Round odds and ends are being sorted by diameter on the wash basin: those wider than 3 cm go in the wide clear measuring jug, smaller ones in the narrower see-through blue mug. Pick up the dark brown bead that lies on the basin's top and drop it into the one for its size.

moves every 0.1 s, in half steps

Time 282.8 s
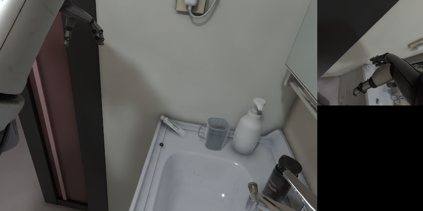C532 R448550415500600500583500555081t513490603i518589604m503590605r489590602e467492337

hold
Rm500499500
Ri498500500m500484499r500491501
Ri496500500m500463488r500464495
Ri496500500m501453468r502446473
Ri497500500m502464463r502456456
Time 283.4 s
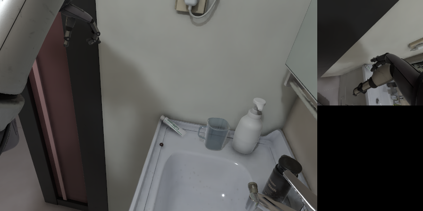C532 R448550415500600500583500555065t513490603i514589604m504545585r490543588e467492337

Rm501484473r502480460
Rm501496488
Rm500498494
Rt500501500m500500496r500500497
R514510495500496500500t500508501i500492501m500500497r500500499
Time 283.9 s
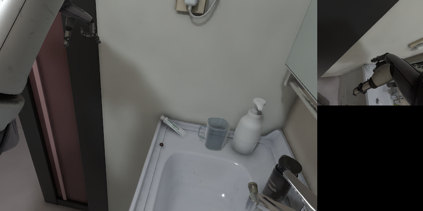C532 R448550414500600500583500555060t513490603i513588604m505537563r491534556e467492337

R535524488500490500500t500511498i500489497
R563544478500480500500t500514492i500487491
R586562468500474500500t500513487i500488487
R602576463500468500500t500510489i500490490
R610582461500466500500t500510493i500490495
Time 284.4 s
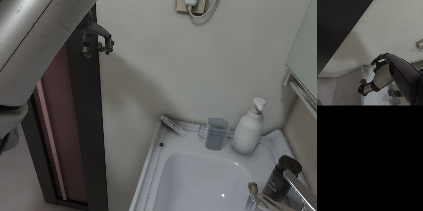C532 R463560410500600500574500568030t513510592i513568592m505537563r491534556e478495330

R611586458500464500500t501509497i501490498
R609588459500464500500i501495500
R609590459500464500500i500496500
R607592459500464500500t500501500i500498500
R608594461500464500500
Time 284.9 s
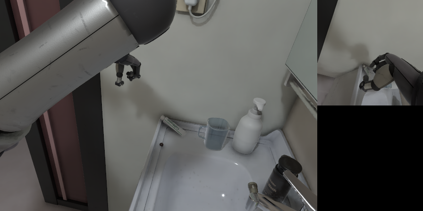C532 R485578402500600500555500584018t514518590i514559592m505537563r491534556e495507316

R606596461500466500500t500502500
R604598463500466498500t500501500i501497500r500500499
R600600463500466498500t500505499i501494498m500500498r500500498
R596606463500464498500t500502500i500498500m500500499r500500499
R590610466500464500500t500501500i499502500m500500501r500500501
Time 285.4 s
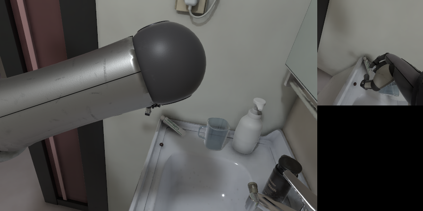C532 R506598395500600500533500595012t514521590i515555591m505537561r491534554e504520306

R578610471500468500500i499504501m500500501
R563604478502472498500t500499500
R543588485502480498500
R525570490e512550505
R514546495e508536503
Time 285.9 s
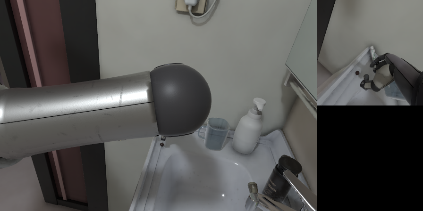C532 R516617391500600500518500598015t514520590i514559591m505537562r491534556e508532306

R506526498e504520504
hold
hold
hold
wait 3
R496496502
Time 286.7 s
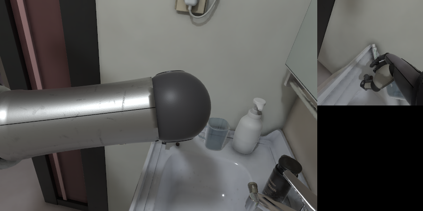C532 R517619391500600500517500598015t514520590i514559591m505537562r491534556e509534306

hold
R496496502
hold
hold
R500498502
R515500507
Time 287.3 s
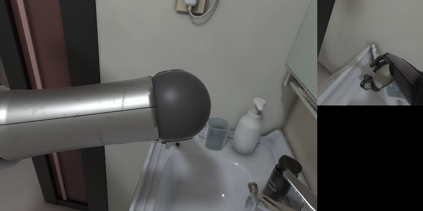C532 R517619391500600500517500598015t514520590i514559591m505537562r491534556e509534306

R531504514
R544512521e505534512
R545514519e510572493
R533512512e509576481
R520506503
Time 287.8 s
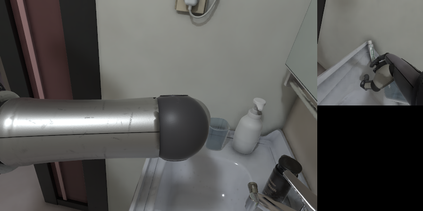C532 R525621394500600500517500599015t514520590i514559591m505537562r491534556e510542306

hold
hold
hold
hold
R504504500500510500500
R510512501500520500500
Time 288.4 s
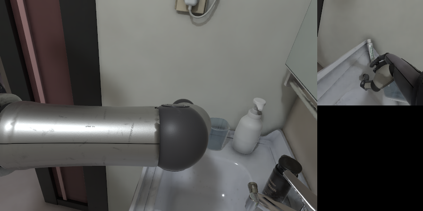C532 R526621394500600500518500598015t514520590i514559591m505537562r491534556e510545305

R516518501500528500500
R518522503500534498500
R518526503500536498500
R516528501500538498500
R510526501500534500500
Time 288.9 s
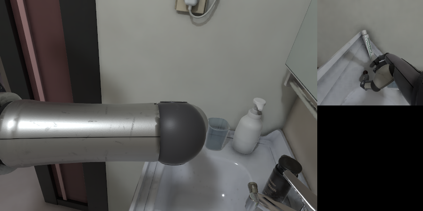C532 R529626394500600500540500592015t514520590i514559591m505537562r491534556e510546308

R504522502500528500500
R500520502
R500520500
hold
R498508500
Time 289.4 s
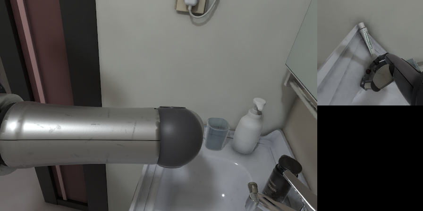C532 R530630394500600500550500586015t514520590i514558591m505537562r491534556e510549309

hold
Rt500504500i500497501
Ri500496501
hold
R498506498t501503501i501496501
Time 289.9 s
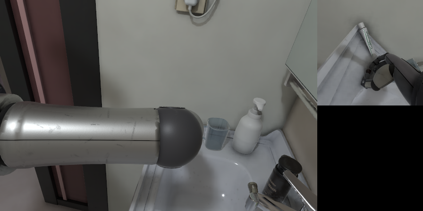C532 R530630395500600501551499586010t514524590i515555591m505537562r491534556e510549310

Ri501496501
Ri500496501
Rt500502500i500496501
Rt500503500i500496501
Ri500496501
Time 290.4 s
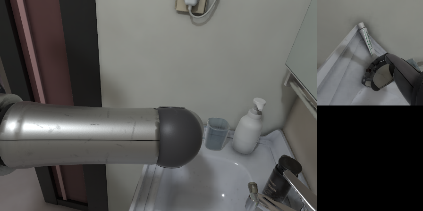C532 R530630395500600501551499586004t514527590i515549591m505537562r491534556e510549310

Rt500499500i500499500
Rt500502499i500498499m500500499r500500498
Rt501504498i501496498m500500497
R498504498t501505498r500500497
R498496498t501506498i501494498m500500497
R498482498m500500497r500500498
R498456498r500500498
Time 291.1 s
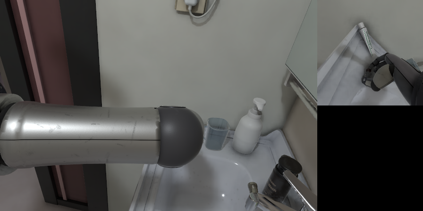C532 R530629394500600500551500586003t515527590i515548591m505537558r491534552e510549309

R498434500e501468484
R496442500t501506498m500500497r500500498
hold
Rr500501498
Rm500501498r500501498
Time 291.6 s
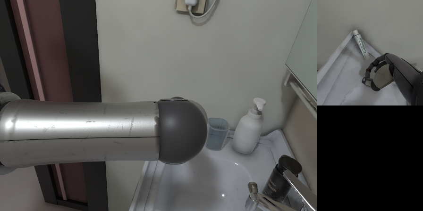C532 R530621394500600500550500586003t515527590i515548591m505537554r491535549e510544307

hold
hold
R502476502i501494497r500501498
R508452503
R526428504500502500500
R546418505500504500500
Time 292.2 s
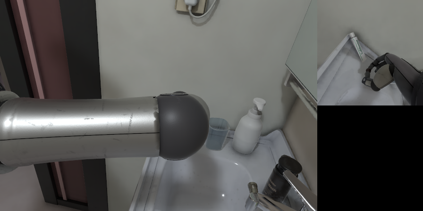C532 R532615395500600500551500586003t515527590i515548591m505538553r491536547e510541306

R573422507500516500500
R591434510500528500500
R605452511500536500500
R609470513500540500500
R599486509500538498500
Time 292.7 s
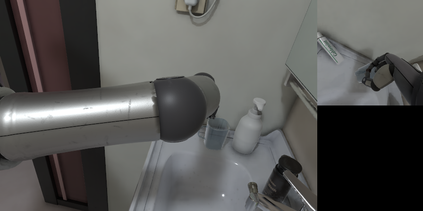C532 R550603396500600500565500576003t515527590i515548591m505538553r491536547e509538311

R585498508500532498500
R563504506500524498500
R542508505500518498500
R522506505
R510504501
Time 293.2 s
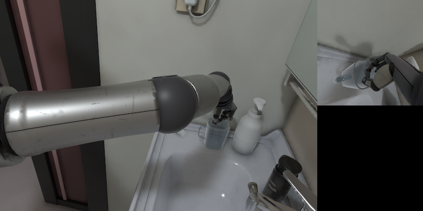C532 R563604398500600500577500564003t515527590i515548591m505538553r491536547e508542320

hold
hold
hold
hold
Rt500503499i500497499
Rt499500500i500499500
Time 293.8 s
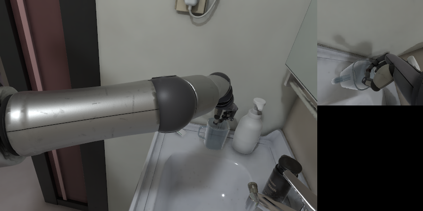C532 R563605398501600500577500563003t515527590i515548591m505538553r491536547e508542320

Rt500498500i500501500
Rt500497500i500503500
Rt500496500i499504499
Rt500495500i499507499m500499502r500499502
Rt500498500i499506500m500500505r500499504
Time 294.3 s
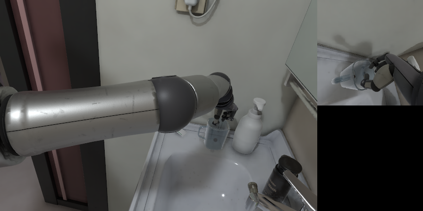C532 R563605398501600500577500563012t514521590i515554591m505537554r491535548e508542320

Rm500500505r500499504
R496486500t499494500i499508501m500500505r500499505
R494468498t498490501i499512500m500500504r500499505
R487446493t498490501m500499504
R477428484t498494500i499506500
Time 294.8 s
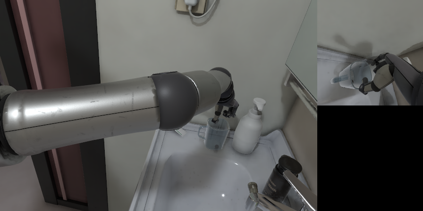C532 R563600397501600500577500563028t512512591i513567591m505537562r491534555e508540319

R464420474r500500501
R451422463t500499499
R447432459t501499500
R447446459e498466438
R458464469
